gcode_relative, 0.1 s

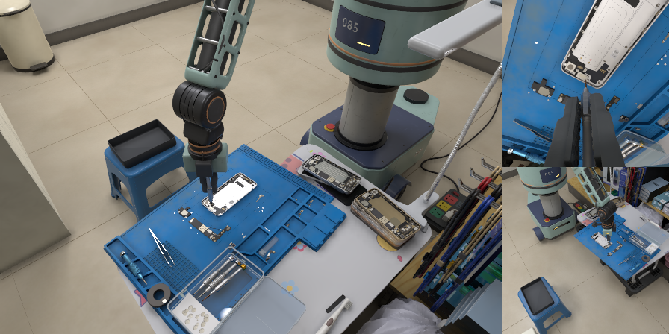R 702 68 483, 6 7 -100, -76 65 0, 10. Camera 945 521 1083, -44 -55 -71, -77 63 -1

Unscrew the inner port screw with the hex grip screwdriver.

G91 G1 X-0.1 Y0.3 Z0.0 A-0.1 B-0.1 C-11.9 S0.0
